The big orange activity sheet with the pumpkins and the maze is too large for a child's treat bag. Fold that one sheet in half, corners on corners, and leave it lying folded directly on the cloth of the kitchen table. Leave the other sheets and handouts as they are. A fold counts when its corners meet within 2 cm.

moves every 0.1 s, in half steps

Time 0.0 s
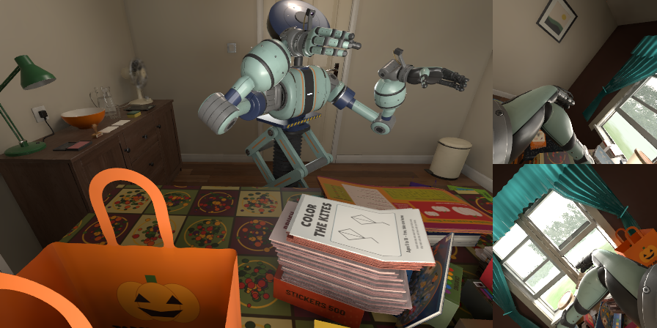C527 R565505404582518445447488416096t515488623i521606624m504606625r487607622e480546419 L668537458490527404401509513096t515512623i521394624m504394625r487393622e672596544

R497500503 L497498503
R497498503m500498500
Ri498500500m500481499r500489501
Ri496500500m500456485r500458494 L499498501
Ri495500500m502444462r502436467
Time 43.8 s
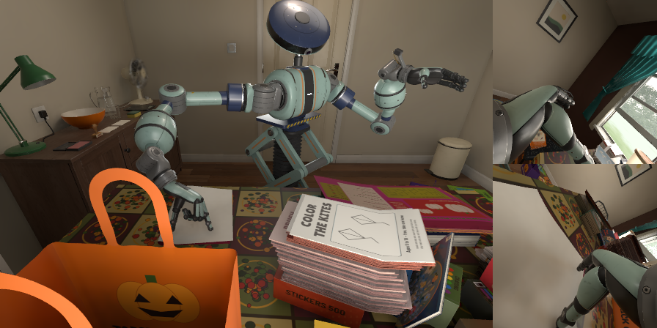C527 R460619382499591458600499497066t517493625i515603624m506544574r490540566e432548477 L668537458490527404401509513096t515512623i521394624m504394625r487393622e672596544

R499450504t499499500
R500450506t498498499
R502444510i500501500
R506438517t499499500
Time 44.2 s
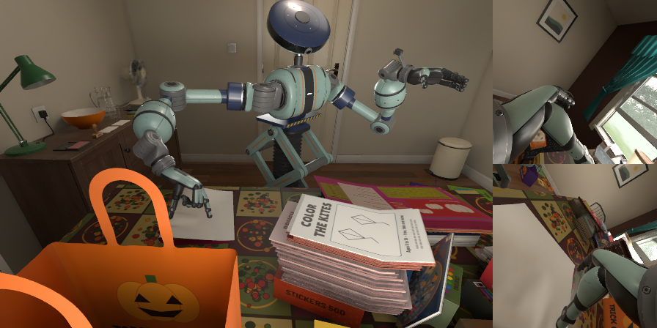C527 R460609382499591458600499497067t516491624i515602625m506544574r490540566e431544481 L668537458490527404401509513096t515512623i521394624m504394625r487393622e672596545

R510430527t499498500i500502500
R515426536t499499500i501500500
R516428538t500497499i500502499
R516434535t500499500i500502500e505466513
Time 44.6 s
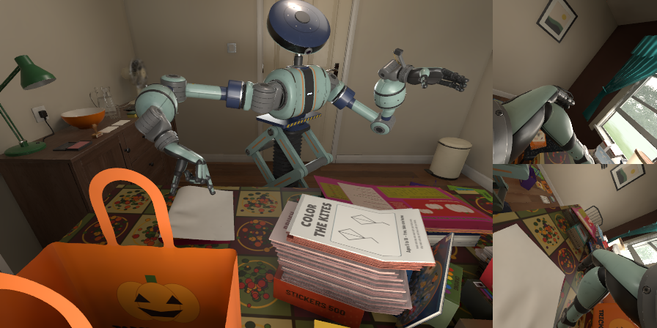C527 R463594388499591458600499497068t515490624i515602625m506544574r490540566e430539489 L668537458490527404401509513096t515512623i521394624m504394625r487393622e672596545

R510450527t501498499i500504498
R506468517t500499500i500504499
R502484507t500499500
hold
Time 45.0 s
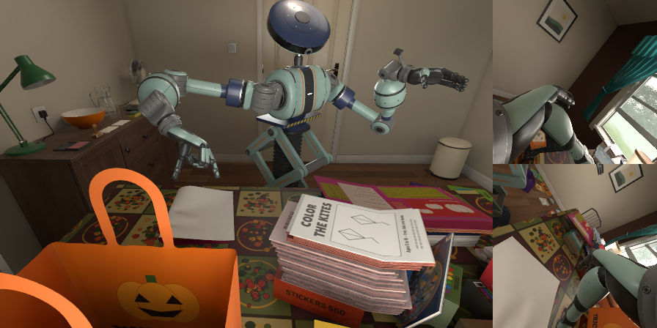C527 R466585393499591458600499496072t515488623i515606624m506544574r490540566e431535493 L668537458490527404401509513096t515512623i521394624m504394625r487393622e672596544

hold
hold
hold
hold
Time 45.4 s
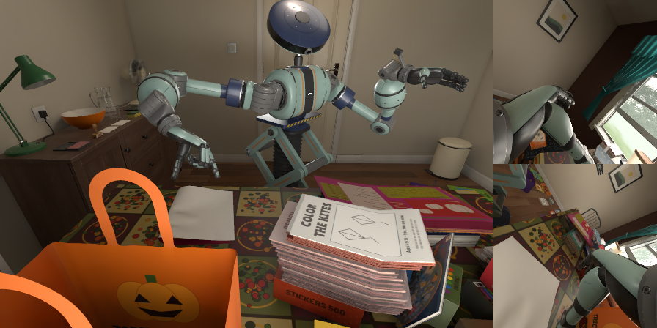C527 R465584393500591458600499497072t515488623i515606624m506544574r490540566e431535493 L668537458490527404401509513096t515512623i521394624m504394625r487393622e672596544

hold
hold
hold
hold
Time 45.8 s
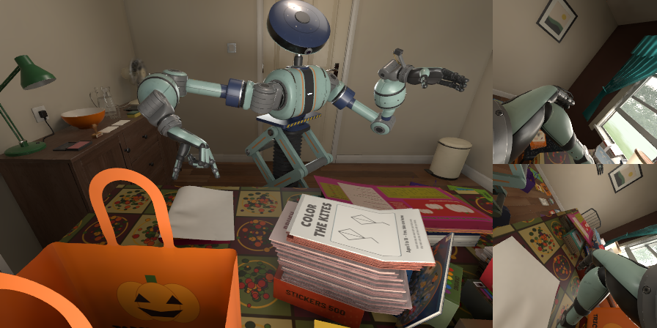C527 R465585393500591458600499497072t515488623i515606624m506544574r490540566e431535493 L668537458490527404401509513096t515512623i521394624m504394625r487393622e672596544

done
